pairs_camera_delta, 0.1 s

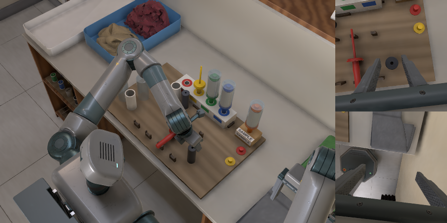R 344 273 1026, 0 60 80, 68 59 -45, 128. L 104 131 1551, 25 38 89, 68 59 -44, 53. Base. Camera 1461, 0 -60 -80

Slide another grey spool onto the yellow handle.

R: position x=+0 y=+0 z=+0 rotation rx=+0.0 ry=+0.0 rz=+0.0 | L: position x=-1 y=+16 z=+20 rotation rx=-0.5 ry=-0.1 rz=+0.0 | base forward=+0 left=+0 turn_left=+0.0
